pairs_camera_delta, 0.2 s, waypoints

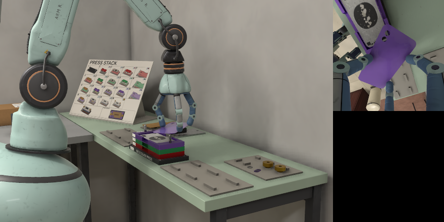R 30 36 1246, 5 98 19, 91 3 -41, 75, tips 0 -44 147, 39 25 147, -39 26 147. Base. Camera 374, -2 -98 -17

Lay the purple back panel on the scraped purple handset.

position x=-11 y=-4 z=+22 rotation rx=+0.0 ry=-13.2 rz=-2.8 grip=-14 thumb thumb_x=+0 thumb_y=+11 thumb_z=-2 index index_x=+0 index_y=-5 index_z=+0 middle middle_x=+1 middle_y=-6 middle_z=+0 | base forward=+0 left=+0 turn_left=+0.0
